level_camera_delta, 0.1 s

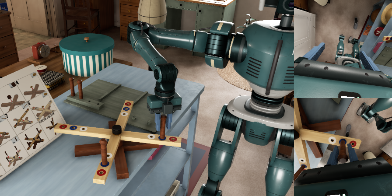R 72 624 882, 1 100 -2, 96 0 28, 29. L 509 340 720, 0 100 0, -90 0 44, 110. Base. Camera 1604, 1 50 87, 100 -2 0

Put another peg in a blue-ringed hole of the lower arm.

R500500500500500500512 L500500500 B500500500
